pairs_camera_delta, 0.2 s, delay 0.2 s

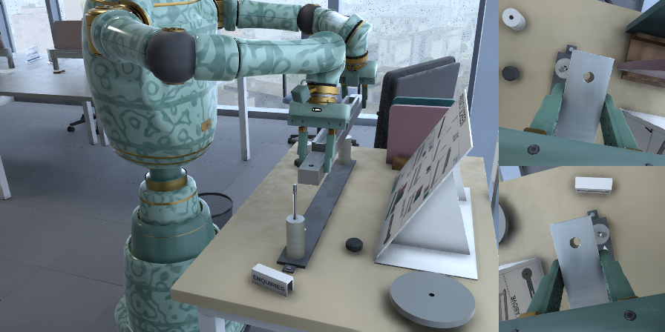R 127 -2 926, -7 99 12, -93 -11 35, 40. L 295 -177 1325, 15 77 62, 93 10 -35, 40. Base. Camera 559, -4 -92 -38

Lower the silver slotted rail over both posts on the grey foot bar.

R: position x=-8 y=+0 z=+2 rotation rx=-0.5 ry=+0.1 rz=+0.1 grip=-10 | L: position x=-6 y=-1 z=+2 rotation rx=+0.1 ry=+0.0 rz=+0.0 grip=-11 | base forward=+0 left=+0 turn_left=+0.0
